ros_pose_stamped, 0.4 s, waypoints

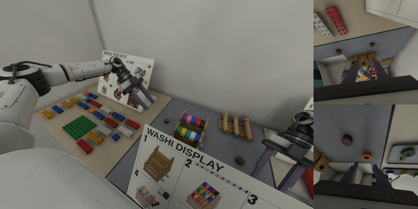R 436 -233 64, -68 19 -70, -27 -96 0, 58. L 501 302 155, 5 -70 -72, 100 -2 9, 50. Base. Camera 144 43 514, 67 39 -63, 51 -86 0
right_pose: {position: {x: 0.4362, y: -0.2335, z: 0.0638}, orientation: {x: -0.914, y: 0.127, z: 0.382, w: 0.054}}
right_gripper: {position: 0.0584}
left_pose: {position: {x: 0.5007, y: 0.3021, z: 0.1547}, orientation: {x: 0.672, y: 0.638, z: -0.238, w: 0.293}}
left_gripper: {position: 0.0496}
base: {forward: 0.0000, left: 0.0000, turn_left: 0.000}

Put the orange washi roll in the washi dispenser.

right_pose: {position: {x: 0.4352, y: -0.2338, z: 0.0194}, orientation: {x: -0.916, y: 0.127, z: 0.376, w: 0.053}}
left_pose: {position: {x: 0.5007, y: 0.3018, z: 0.1544}, orientation: {x: 0.672, y: 0.638, z: -0.237, w: 0.292}}
base: {forward: 0.0001, left: 0.0000, turn_left: 0.000}
